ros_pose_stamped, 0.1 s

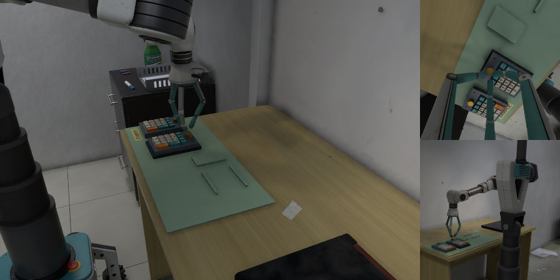R 507 -28 65, 1 -1 -100, -100 0 -1, 14, tips 0 -14 199, 11 6 200, -11 7 199. Base. Camera 222 -960 528, 32 82 -47, 93 -37 -2
pose: {position: {x: 0.5072, y: -0.0284, z: 0.0646}, orientation: {x: -0.706, y: 0.708, z: -0.004, w: 0.000}}
gripper: {position: 0.0138}
thumb: {thumb_x: 0.0000, thumb_y: -0.0137, thumb_z: 0.1990}
index: {index_x: 0.0111, index_y: 0.0063, index_z: 0.1996}
middle: {middle_x: -0.0114, middle_y: 0.0070, middle_z: 0.1992}
base: {forward: 0.0000, left: 0.0000, turn_left: 0.000}

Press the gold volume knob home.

pose: {position: {x: 0.5063, y: -0.0269, z: 0.0655}, orientation: {x: -0.706, y: 0.708, z: -0.004, w: 0.000}}
gripper: {position: 0.0063}
thumb: {thumb_x: 0.0000, thumb_y: -0.0097, thumb_z: 0.1990}
index: {index_x: 0.0071, index_y: 0.0033, index_z: 0.1996}
middle: {middle_x: -0.0074, middle_y: 0.0050, middle_z: 0.1992}
base: {forward: 0.0002, left: -0.0001, turn_left: 0.000}
